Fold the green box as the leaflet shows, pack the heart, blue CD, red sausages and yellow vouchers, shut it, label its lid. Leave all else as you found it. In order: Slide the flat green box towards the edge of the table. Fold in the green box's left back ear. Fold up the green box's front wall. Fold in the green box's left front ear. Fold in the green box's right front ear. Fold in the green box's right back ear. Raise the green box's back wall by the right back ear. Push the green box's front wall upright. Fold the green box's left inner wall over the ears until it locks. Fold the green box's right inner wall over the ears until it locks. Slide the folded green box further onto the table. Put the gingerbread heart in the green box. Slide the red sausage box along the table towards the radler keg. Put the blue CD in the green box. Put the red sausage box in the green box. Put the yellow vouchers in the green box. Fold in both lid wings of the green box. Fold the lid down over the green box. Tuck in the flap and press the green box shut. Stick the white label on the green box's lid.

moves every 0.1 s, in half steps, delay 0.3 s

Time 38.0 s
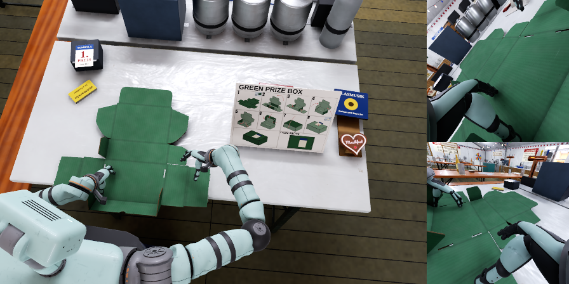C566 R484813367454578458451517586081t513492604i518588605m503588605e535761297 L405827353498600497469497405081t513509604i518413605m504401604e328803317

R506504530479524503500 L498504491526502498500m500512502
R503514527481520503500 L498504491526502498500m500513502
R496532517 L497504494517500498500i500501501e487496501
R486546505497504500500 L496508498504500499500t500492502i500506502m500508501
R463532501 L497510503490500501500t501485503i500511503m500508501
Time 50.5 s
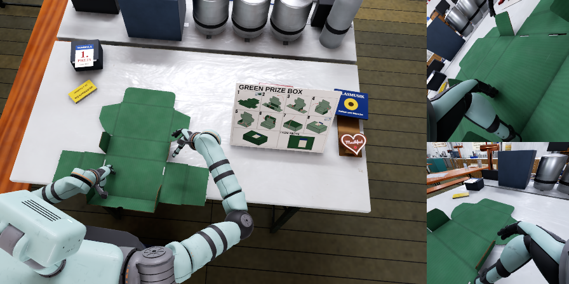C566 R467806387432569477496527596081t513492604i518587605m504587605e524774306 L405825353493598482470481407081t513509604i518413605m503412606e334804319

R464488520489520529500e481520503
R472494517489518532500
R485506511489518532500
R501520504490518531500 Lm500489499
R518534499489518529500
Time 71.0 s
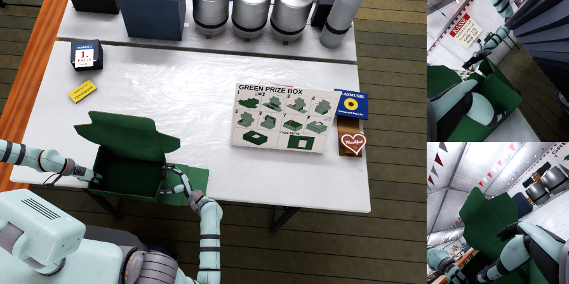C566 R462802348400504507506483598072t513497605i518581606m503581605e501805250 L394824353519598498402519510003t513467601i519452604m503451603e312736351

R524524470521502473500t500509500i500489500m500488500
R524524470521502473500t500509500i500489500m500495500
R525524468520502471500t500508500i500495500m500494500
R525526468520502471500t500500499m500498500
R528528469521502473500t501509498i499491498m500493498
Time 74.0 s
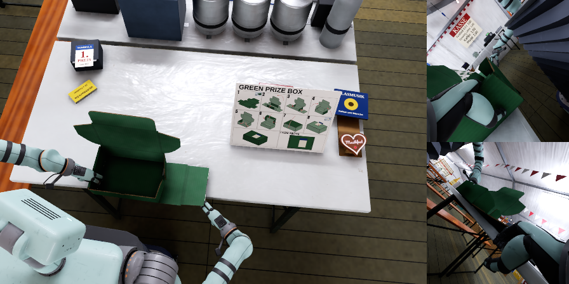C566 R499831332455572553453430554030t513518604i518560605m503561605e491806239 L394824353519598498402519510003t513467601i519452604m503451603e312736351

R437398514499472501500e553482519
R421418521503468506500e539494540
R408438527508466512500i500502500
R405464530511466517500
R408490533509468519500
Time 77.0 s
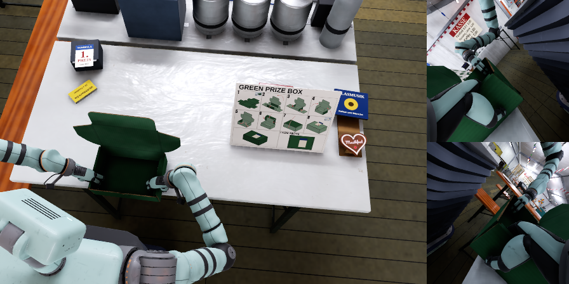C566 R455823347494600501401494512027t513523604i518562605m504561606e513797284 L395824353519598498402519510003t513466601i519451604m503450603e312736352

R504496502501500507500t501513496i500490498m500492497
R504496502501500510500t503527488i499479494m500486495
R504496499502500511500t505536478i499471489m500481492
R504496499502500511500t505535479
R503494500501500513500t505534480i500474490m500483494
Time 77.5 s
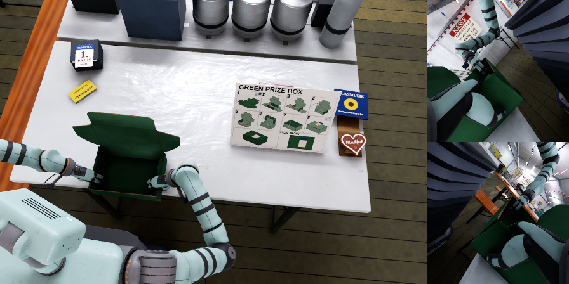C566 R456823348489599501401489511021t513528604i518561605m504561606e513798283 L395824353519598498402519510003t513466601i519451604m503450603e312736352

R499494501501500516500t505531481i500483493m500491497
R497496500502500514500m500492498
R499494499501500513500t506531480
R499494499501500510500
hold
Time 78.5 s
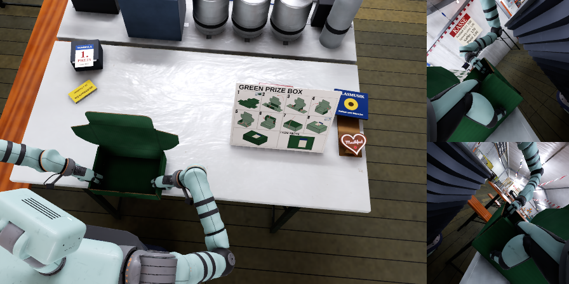C566 R457823348477597502403477511004t512533602i514549603m503550603e513799280 L395824353519598498402519510003t513466601i519451604m503451603e311736351

R496518498500498497500t506531481i503483492e486510499
R496522498500498497500
R496524498500500497500
hold
R496518498 L500508500
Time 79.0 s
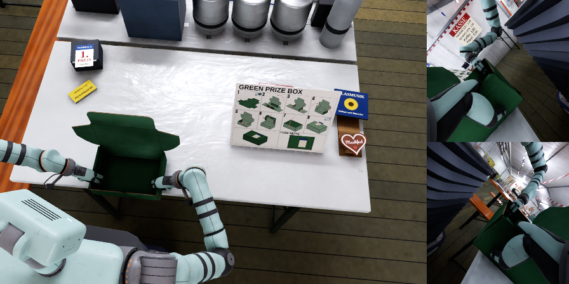C566 R457824348480598502403480511003t511534601i514549603m503550604e512799280 L395824353519598498402519510003t513466601i519451604m503451603e312736352

R496510498 L501504499
R496504498 L501500499
R496498498 L503498497
R496498498
L500498497
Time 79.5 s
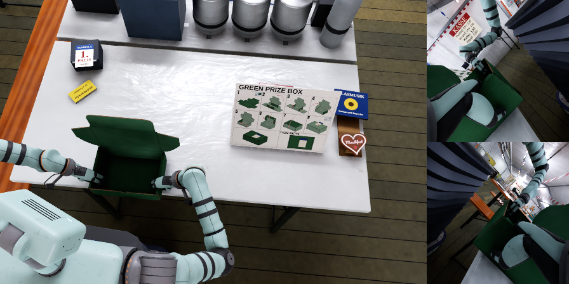C566 R457824348481598502402481511003t511534601i514550603m503551604e512799280 L395824353519598498402519510003t513466601i519451604m503451603e312735352

hold
Rt507530481m501491495 L503498497
L503498497 B501500500
B507505500
B519513499
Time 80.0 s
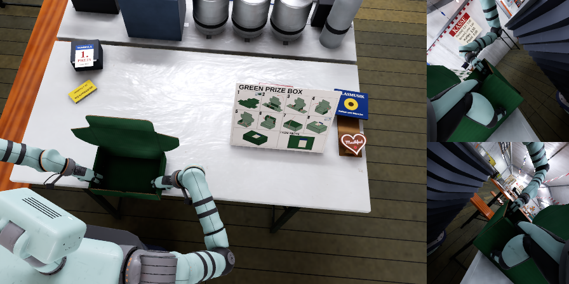C566 R457824348481598502402481511004t511534601i514550603m503551604e512799280 L395824353519598498402519510003t513467601i519451604m503451603e312735352

B532521499
B541526499
B545529500
B545528500
B538524499
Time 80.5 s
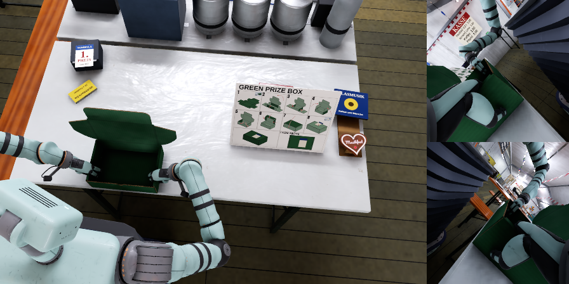C566 R451824360481598503402481511004t512534601i514550603m504551604e506799294 L389824366519598498402519510003t513467601i519451604m503451603e306735365

B528518499
B515510500
hold
hold
hold
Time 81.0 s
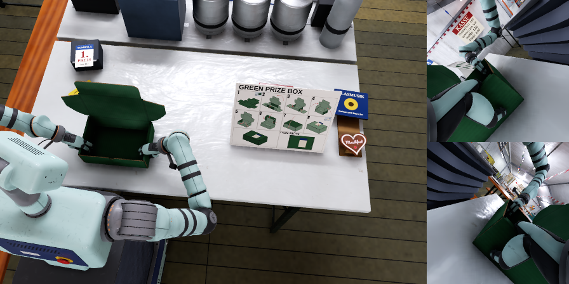C566 R442824381481598502402481511004t512534601i514550603m504551603e497799312 L379824387519598498402519510003t513467601i519451604m503451603e297734385

hold
hold
hold
hold
hold
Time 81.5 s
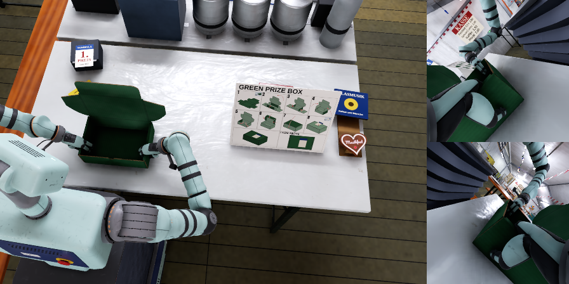C566 R442824380481598502402481511004t512534601i514550603m504551603e497799312 L380824386519598498402519510003t513467601i519451604m503451603e297735385

Rt504523488i503487494m500494497 Lt503476488i498515493m501506497
Rt501507498i501496499m500498500 Lt501493497i499504498m500502499
Rt500499500i499500500m500501500 Lt500501500i500499500m500499500
Rt500499500i498501500m500501500 L501498499i501499500m500498500
Rt500499500i499502500m500502500 Lt500501499i501498500m500498500
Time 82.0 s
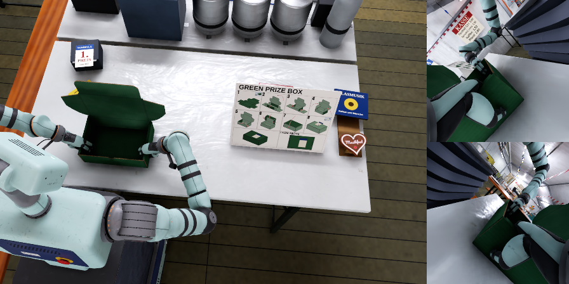C566 R442824380481598502402481511005t512534602i516550603m503551604e497799312 L380824386519598498402519510004t513468602i518451604m503451603e297735385

Rt500499500i499503500m500503500 Lt500501499i500497500m500497500
Rt501492500i500508500m500507500 Lt500507501i500492501m500493501
Rt501482501i500515501m500513501 Lt500516502i500486501m500487501
Rt501476501i502520502m500515501 Lt500521502i499482501m500482501
Rt501479502i502520502m500517501 Lt500521501i499481500m500481501
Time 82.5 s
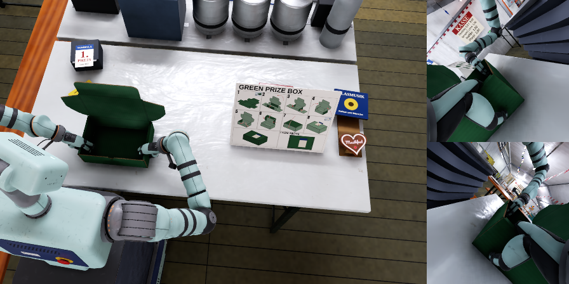C566 R442824380481598502403480511013t511529602i514554603m503555604e497799312 L380824386519598498402519511013t513472602i519447604m503447603e297735385

Ri502512501m500511501 Lt500513501i499488500m500488501
Ri502504500m500506500
Ri502499500
hold
R499496499499500499500 L501496499
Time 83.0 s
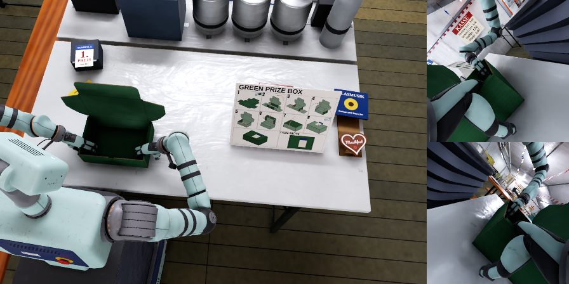C566 R442824380481598502403480511060t513503605i516577606m503575606e497799312 L380824386519598498402519511059t513496604i518425605m503425605e297735385

R497490503499498493500 L506492500501500507500
R493486507499496487500 L507486502501498513500
R494486508498496483500 L507484505501498516500
R495484507499496484500 L507486505502498514500
R497488503500498492500 L504490502501498510500
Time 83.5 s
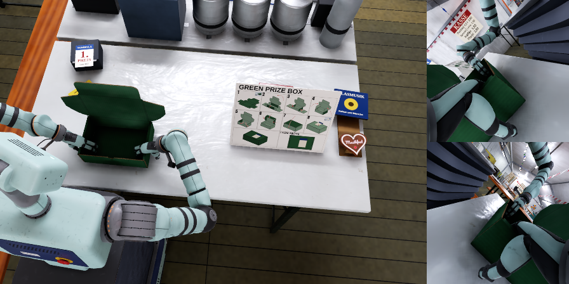C566 R441823381484599501402484510061t513503605i518576606m503575605e498798314 L381823386516599498402516511060t513497605i518424605m503425605e299733386

hold
hold
R499498499
hold
hold
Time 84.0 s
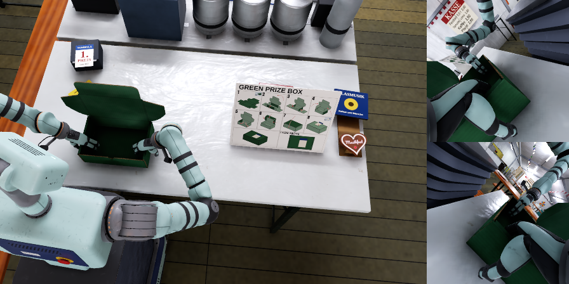C566 R441821382493600501401493508061t513503605i518576606m503575605e499796320 L382821387507600499401507509060t513497605i518424605m503425605e309723390

R499496499 L497500500
hold
hold
R500490497t500499500i500502500m500502500 L499490499
R500450497t500493500i500507500m500508500 L500452497
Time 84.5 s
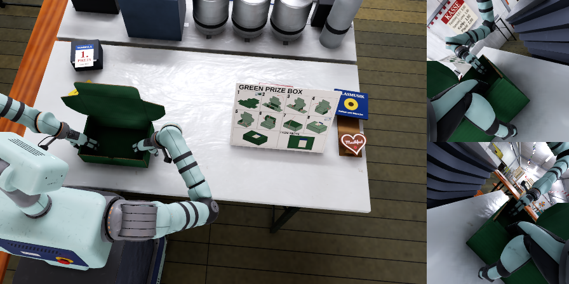C566 R441821382493600501401493508061t513503605i518576606m503575605e499796320 L381822387507600499401507509060t513497605i518424605m503425605e308724390

R499410499t500488499i500512499m500513500e530460535 L500410497
R499402499t500484496i500515496m500516498e529454541 L500400497
R500414497t500483493i500516492m500517494e525456536 L500414497500500500500
R500448497t501483491i500516490m500517490 L499450499
R499482499t498485490i500515489m500514490 L499482499
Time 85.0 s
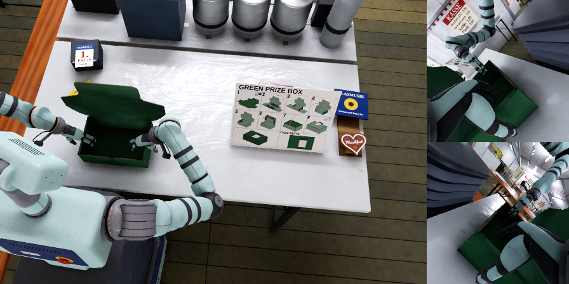C566 R441806382493600501401493508081t513491604i518588604m503588605e505788326 L381806387507600499401507509060t513497605i518424605m503425605e307710386

Rt499491493m500509493
Rt500495496
hold
L501496499501500499500
L504490504503498497500
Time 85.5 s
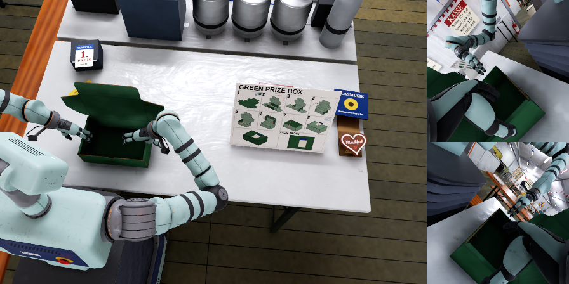C566 R441800382493600501401493508081t512473593i518606593m503606594e507785329 L381800387507600499401507509060t513497605i518424605m503425605e307704383

L508484509503494494500
L511476515505490490500
L512470522509488489500
L512466527510486488500
L510462532512484489500
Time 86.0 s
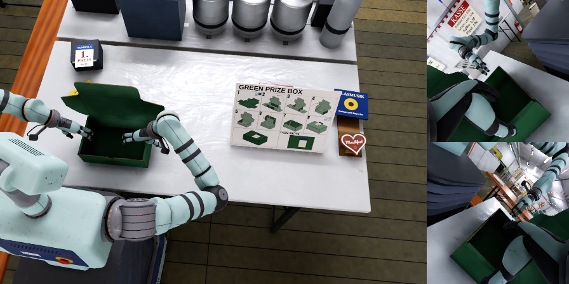C566 R441800382493600501401493508081t513471592i518607592m503607593e507785328 L383797390511599502401511505060t513497605i518424605m503425605e305704382

L504460534512482492500e477500486
L499458534512480495500e471504483
L489458535511478498500e468504480
L482462528507482502500e471502480
L479464519504486504500e474502481
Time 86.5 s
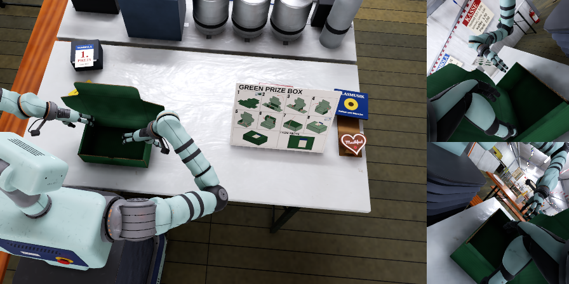C566 R441800382493600501401493508081t513471592i518607592m503607593e507785328 L386787399518597515402520491060t513497605i518424605m503425605e299703378

L477468508500490506500e473502479
L476470495495494507500e474500478
L478472485493500507500e475504479
L483472478491504505500e480502481
L487472474489508502500e481500482
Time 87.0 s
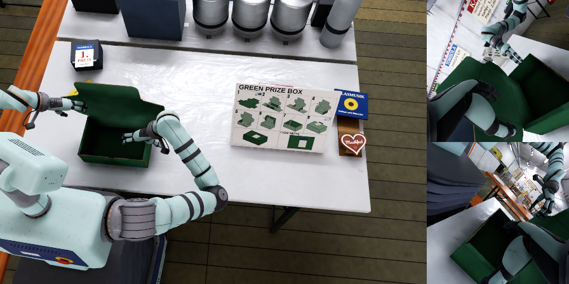C566 R441800382493600501401493508081t513471592i518607592m503607593e507785328 L380779404512597519403516480060t513497605i518424605m503425605e291703372

L491472470487510501500
L493474469489510500500
L496476472492510497500
L500478476493510495500e491500490
L499482482494508497500e497498494
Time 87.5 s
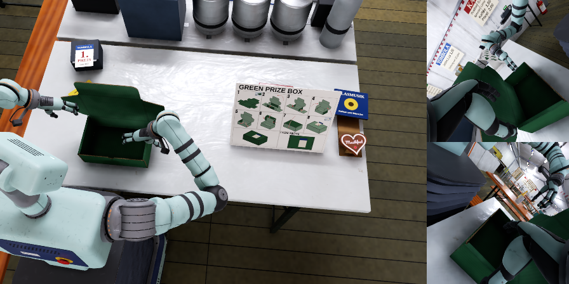C566 R441800382493600501401493508081t513471592i518607592m503607593e506785328 L376772397511599509402512486060t513497605i518424605m503425605e285704366

L500490489e499500499
L500494494499502499500e501500501
Le501500501
hold
hold
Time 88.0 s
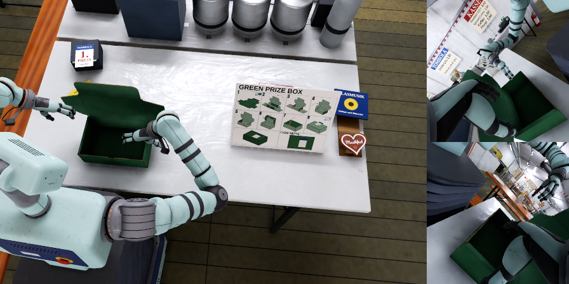C566 R441800382493600501401493508081t513471592i518607592m503607593e507785328 L376768393514599504401514491060t513497605i518424605m503425605e283704364

L502466509502486496500
L505436520505474490500
L505426523505470487500
L505424523505468487500
L503424524505468487500
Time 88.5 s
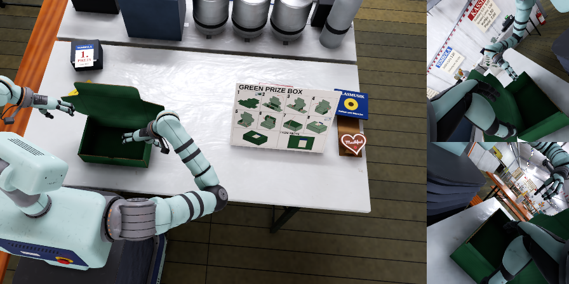C566 R440800382493600500401493508081t513471592i518607592m503607593e507785329 L376764395516599506403516484060t513497605i518424605m503425605e283703363

L503426524506470486500
L503426524506470486500e505474479
L505426523505468487500
L505426523506468489500
L505426523506470489500
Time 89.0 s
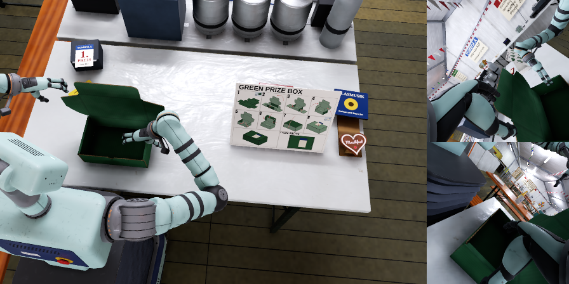C566 R440800382493600501401493508081t513471592i518607592m503607593e507785329 L378741403525595517415530456060t513497605i518424605m503425605e282695354

L505426523505470487500
L505430523505470487500
L504456513503482492500
hold
hold
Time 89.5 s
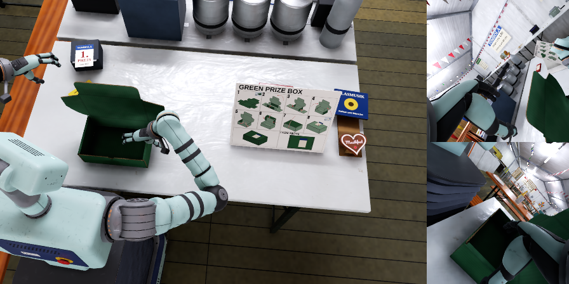C566 R440800382493600501401493508081t513471592i518607592m503607593e507785329 L379722411529591529435541436060t513497605i518424605m503425605e284688351

L497498497
hold
hold
B500494502
B499482506
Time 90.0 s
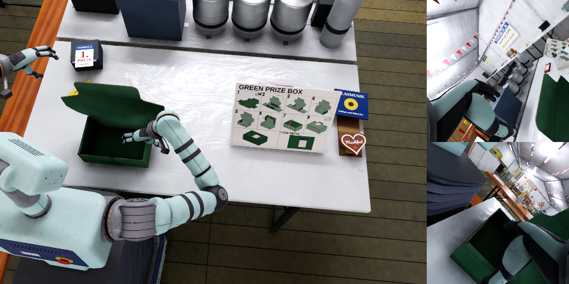C566 R440800382493600501401493508081t513471592i518607592m503607593e507785329 L379720411529591531437542434060t513497605i518424605m503425605e285688351

L507496496 B499470511
B499459515
B499449518
B499442521
B499438523
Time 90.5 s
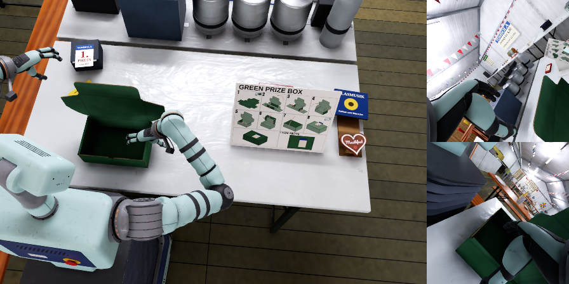C566 R449800382493600500400493505081t513471592i518607592m503607593e518785330 L386720409529591531440542433060t513497605i518424605m503425605e295688346

B498437523
B498438522
B499442521
B499447519
B499455516
